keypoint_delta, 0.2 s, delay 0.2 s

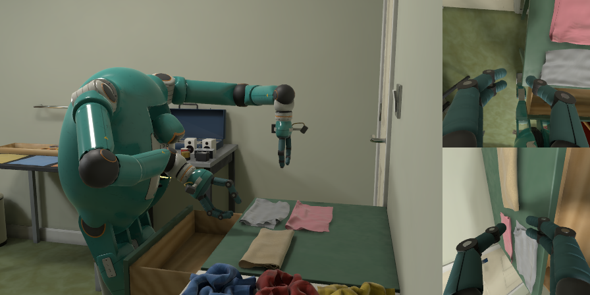R 28 408 1345, 81 54 -25, -52 84 14, 33, tips 0 -26 146, 12 24 147, -12 24 146. L 216 350 1685, 0 100 0, -27 0 -96, 32, tips 0 25 146, 12 -24 147, -12 -24 147. Base. Camera 1299, 0 17 98, 100 1 0

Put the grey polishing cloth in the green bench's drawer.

R552463520463559492453536506t500500500i500500500m500500500 L508502471498500501499500500t500500500i500500500m500500500 B500500500
